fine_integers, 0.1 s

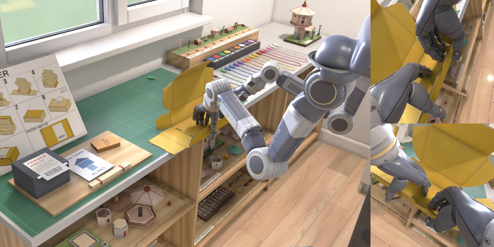R 498 -47 808, -2 28 -96, 99 14 2, 24, tips 15 28 124, 21 66 125, 4 66 125, -13 67 121, -28 68 110. L 519 37 780, -3 3 -100, -77 64 4, 96, tips 15 9 124, 21 -104 125, 4 -102 126, -13 -104 122, -28 -102 103. Base. Camera -199 1167 1572, 51 -70 -50, -78 -62 6
49814,-4741,80807,-19239,-22128,-2958,2356,1451,2767,12416,2102,6617,12534,364,6629,12502,-1263,6711,12137,-2761,6829,10955,51919,3712,77994,13285,-28344,-661,9600,1485,920,12372,2087,-10359,12486,418,-10167,12570,-1254,-10408,12194,-2835,-10229,10346,0,0,0

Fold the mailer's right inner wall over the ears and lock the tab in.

49941,-4824,81493,-19228,-22105,-2930,2964,1451,2381,12418,2102,6913,12534,364,6916,12501,-1262,6995,12136,-2760,7216,10955,51771,3920,76450,13138,-27987,-1450,9600,1494,984,12393,2087,-10378,12480,20,-11714,12370,-1249,-10427,12190,-2828,-10245,10341,4,-8,-5
